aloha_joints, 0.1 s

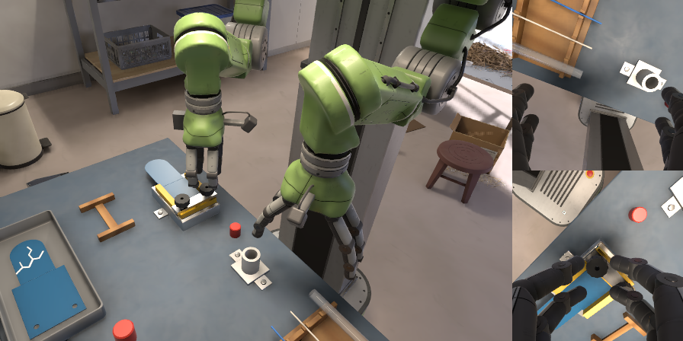R joints -30 -40 70 87 112 157 102, 338 -52 914, 0 0 -100, 77 64 0, 25, tips 19 -21 147, 18 21 147, -18 21 147, -18 -20 147. L joints 0 -58 92 78 121 147 -136, 360 198 943, 0 0 -100, 23 -97 0, 126, tips 18 74 147, 18 -74 147, -18 -74 147, -18 74 147. Torso joints 734. Base. Camera 705 375 1377, -60 -50 -62, -67 74 5
[0.003, -1.008, 1.612, 1.355, 2.106, 2.566, -2.378, 1.00, 0.018, 0.074, 0.147, 0.018, -0.074, 0.147, -0.018, -0.074, 0.147, -0.018, 0.074, 0.147, -0.516, -0.703, 1.217, 1.515, 1.953, 2.744, 1.775, 0.20, 0.019, -0.021, 0.147, 0.018, 0.021, 0.147, -0.018, 0.021, 0.147, -0.018, -0.020, 0.147, 0.734, 0.000, 0.000, 0.000]

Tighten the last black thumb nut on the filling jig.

[0.003, -0.987, 1.564, 1.368, 2.130, 2.536, -2.354, 1.00, 0.018, 0.074, 0.147, 0.018, -0.074, 0.147, -0.018, -0.074, 0.147, -0.018, 0.074, 0.147, -0.480, -0.724, 1.268, 1.482, 1.961, 2.735, 1.747, 0.26, 0.019, -0.026, 0.147, 0.018, 0.026, 0.147, -0.018, 0.026, 0.147, -0.018, -0.026, 0.147, 0.744, 0.000, 0.000, 0.000]
